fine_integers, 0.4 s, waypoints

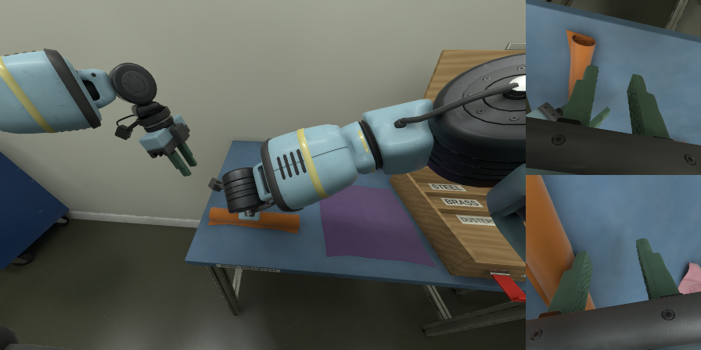R 544 58 47, 59 -2 -81, 81 0 59, 44. L 553 238 153, -1 -26 -97, 100 -1 0, 30. Base. Head 5 42. Camera 207 7 451, 74 7 -67, 9 -100 0
54415,5809,4656,18633,18517,5853,4374,55299,23800,15268,20965,20674,-2799,3001,0,0,0,884,7315

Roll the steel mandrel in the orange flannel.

52010,5848,5623,18664,18578,5774,4404,55279,23803,15293,20964,20672,-2794,3001,-17,2,1,858,7314
